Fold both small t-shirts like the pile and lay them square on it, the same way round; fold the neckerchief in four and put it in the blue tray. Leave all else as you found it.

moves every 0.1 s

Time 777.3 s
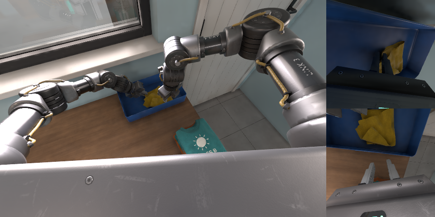C561 R508644345495599513572495570034e568554338 L473675374550582529581444518008e402594310

L498493499
L497489499
L496488498499501501500
L495487498499501502500
L495487498
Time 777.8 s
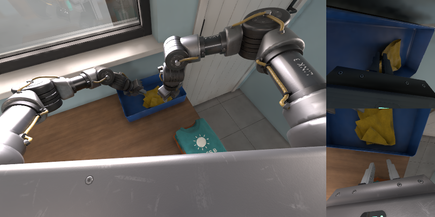C561 R508644345495599513572495570034e568554338 L471670373549583527582446518008e399590311

L496489499499500501500
L497492499
hold
L499498499
hold
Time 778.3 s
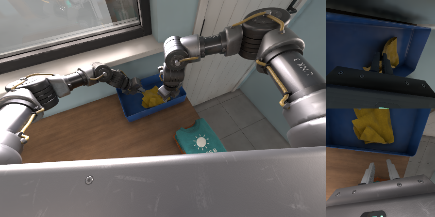C561 R508644345495599513572495570034e568554338 L470667372548584527583447518008e397588311

hold
hold
hold
L499485497502502504500
L497469494503504509500
L496460493504505511500
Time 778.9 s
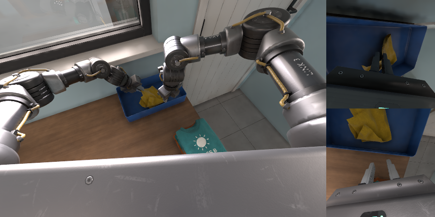C561 R508644345495599512572495570034e568554338 L469661371544586527586451515008e395584312

L496461491504505511500e494470509
L496462491505506511500e497469510
L495463491505508511500
L495463490505511511500
L495462489505514511500
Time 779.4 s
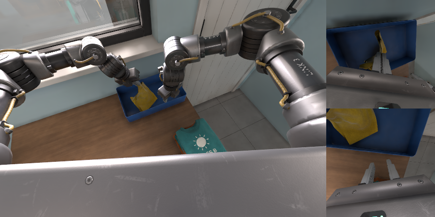C561 R508644345495599512572495570034e568554338 L467640366530590531595469497003e393569316

L495462488506515512500
L494463487506516512500
L494465487506516512500e503465506
L495466488505517512500e504459506
L496469490505517511500e504459505
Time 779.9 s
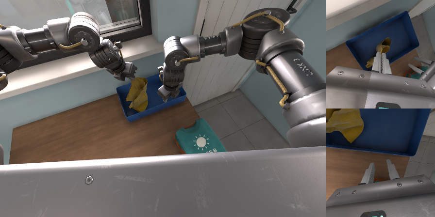C561 R508644345495599512572495570034e568554338 L464622360520592533594491468003e393552319

L496472492505517511500e506457503
L496475492504517510500e503461500
L496476493503518509500e504468499
L497477494503518509500e503472498
R500500500 L497477494503519508500e504468496
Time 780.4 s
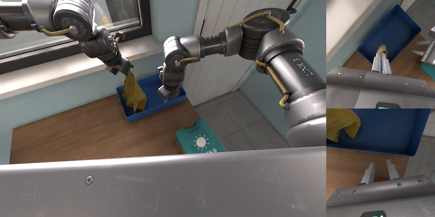C561 R508644345495599512572495570034e568554338 L462610357515593535580509441003e394534319

L497478495503519508500e503470495
L497479495503518508500
L497481495503518509500
L498483496503518509500
L499485497503519508500
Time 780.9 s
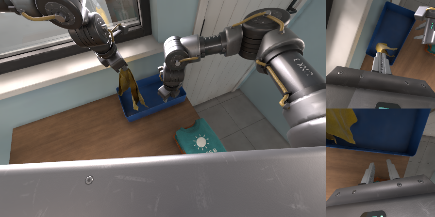C561 R508644345495599512572495570034e568554338 L461600355513593535558522421003e395523317

L499488497503519508500
L498491497503518508500
L499494497503518508500
L499496498503518508500
L500497499502519508500
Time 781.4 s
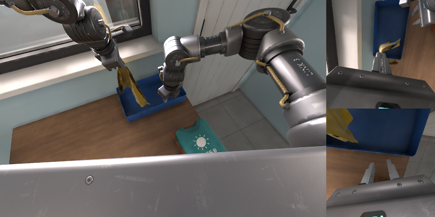C561 R508644345495599513572495570034e568554338 L460596353511593536522533408002e395519316

L500498499502519507500e501493498
L500498499502519507500
L499498498503518507500
L499498498503519507500
L499498499502519507500
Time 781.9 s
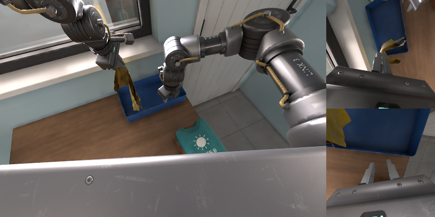C561 R508644345495599513572495570034e568554338 L460595353512593536486537408002e395517315

L500498499502519507500
L500498499502519507500
L500498499503519507500
L500498499503519507500
L500499499503519508500
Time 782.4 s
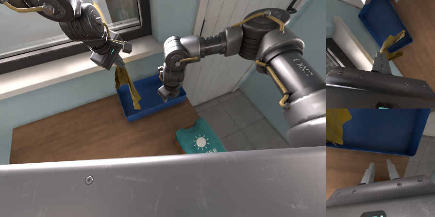C561 R508644345495599513572495570034e568554338 L460594352512593536452537420002e395516314

L500499499502519508500
L500499499502519507500
L500499499502518507500e500495498
L500499499503519507500
L500499499503519507500
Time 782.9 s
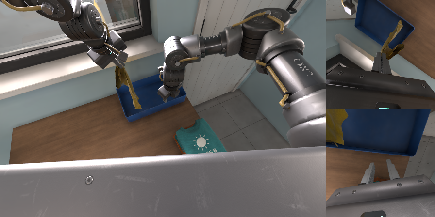C561 R508644345495599512572495570034e568554338 L460594352511593536427532440002e395514314

L499499499502519507500
L499499500502519507500
L500500500502519507500
L500500500502518507500
L500500500503519507500
